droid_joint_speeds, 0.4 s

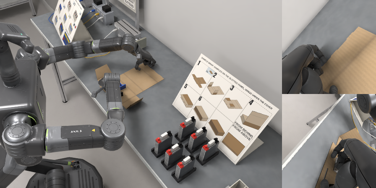R joints 84 6 -89 91 90 -51 -39, 383 174 4, 23 12 -97, -44 90 1, 35, tips 15 13 111, 15 81 112, 6 44 74, -10 40 66, -22 39 59. L joints 62 40 -44 81 42 -82 35, 615 313 8, -8 -1 -100, -98 -18 8, 37, tips 15 -12 111, 15 -84 113, 6 -43 74, -10 -41 66, -21 -40 59. Torso joints 271. Base. Camera 324 -851 1055, 15 67 -72, 97 -23 0

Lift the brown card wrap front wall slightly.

[0.00, 0.00, 0.00, 0.00, 0.00, 0.00, 0.00, 0.60, 0.000, -0.002, -0.002, 0.002, 0.002, -0.002, 0.000, 0.000, 0.000, 0.000, 0.000, 0.000, 0.000, 0.000, 0.000, 0.16, -0.06, 0.01, -0.12, 0.11, -0.22, -0.08, 0.78, 0.000, 0.000, 0.000, -0.001, 0.006, -0.003, 0.000, 0.000, 0.000, 0.000, 0.000, 0.000, 0.000, 0.000, 0.000, 0.000, 0.000, 0.000, 0.000]
